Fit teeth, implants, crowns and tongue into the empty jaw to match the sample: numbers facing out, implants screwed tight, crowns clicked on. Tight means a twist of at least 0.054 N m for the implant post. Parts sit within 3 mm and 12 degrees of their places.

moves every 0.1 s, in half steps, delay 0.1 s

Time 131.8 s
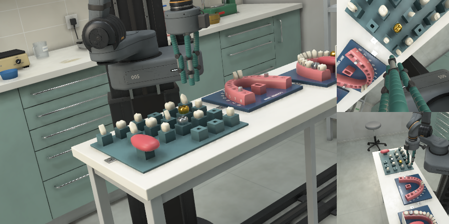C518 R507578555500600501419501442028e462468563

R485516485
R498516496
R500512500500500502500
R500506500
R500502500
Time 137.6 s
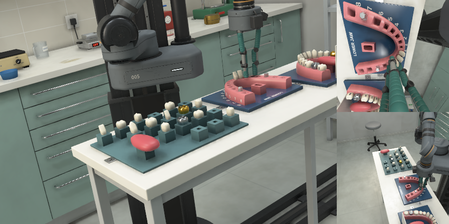C518 R555587589500600500401500510022e506485575

hold
hold
hold
hold
R500482500
R500464498
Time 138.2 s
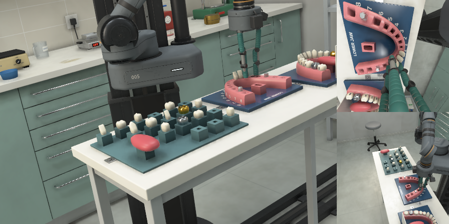C518 R555587589499600500401499510028e505484574

R496460494500496500500
R489464487500490500500
R474474470500484500500
R457484453500476502500
R444492438500470502500
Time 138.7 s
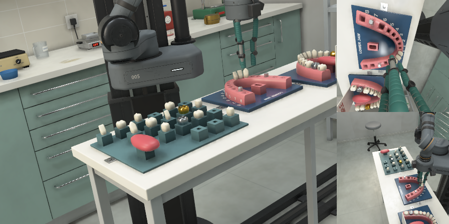C518 R552578585500600500400500503028e500480572

R437498428500468502500
R435500426500466500500
R435500426500466500500
R435500426500466502500
R435500424500466502500
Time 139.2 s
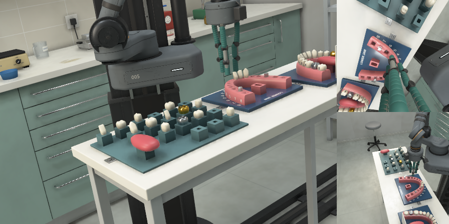C518 R534577564501600500405501470028e481473563

R435500424500466502500
R435502426500466502500
R437504430498468502500
R446506438498470502500
R459510453498476502500
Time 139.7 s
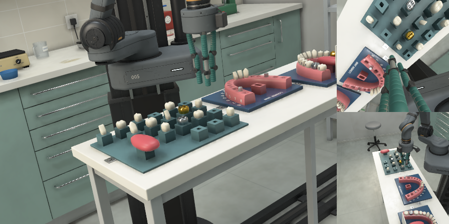C518 R518577546500600501417501444028e471471560

R472512468500484500500
R487514485500492500500
R496516496
R502512500
R502506500
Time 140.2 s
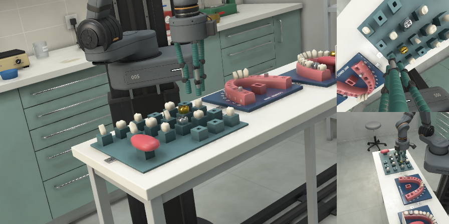C518 R511581538500600501425501434028e469471557

R500502500
R500502500
hold
hold
hold
R498518500
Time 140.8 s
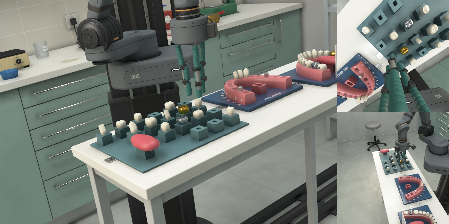C518 R511582538500600500425500434028e470472557

R498536500
R500536500
R500524500
R498512500
R500504500
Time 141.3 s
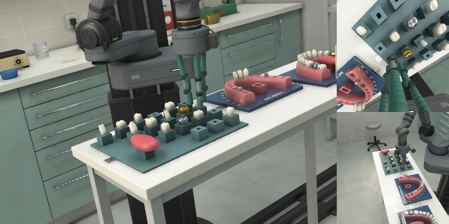C518 R511589538500600500425500434028e473474555

hold
hold
hold
R500500500500500500487
hold
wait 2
